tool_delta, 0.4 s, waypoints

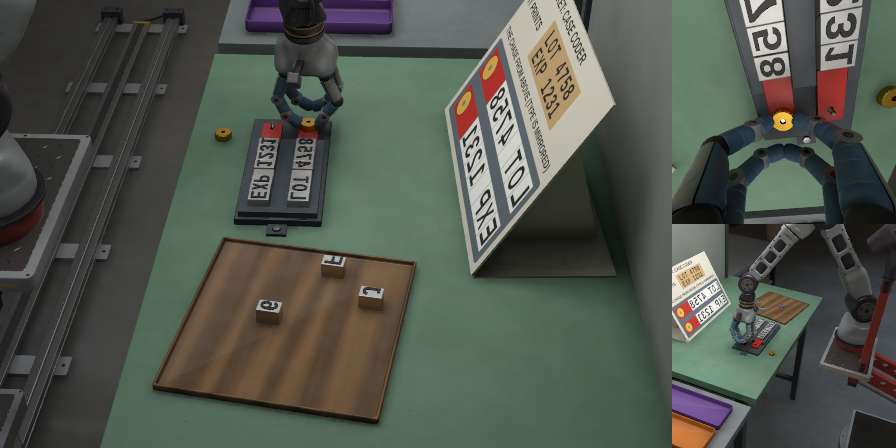R -46 886 1458, 3 99 14, -98 1 17, 18, tips 18 -18 146, 18 16 146, -18 5 141, -18 -5 141. Camera 927, 0 60 80, 100 1 0

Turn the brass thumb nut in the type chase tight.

R504488499512500581485t500529485i500462477m500475485r500524485
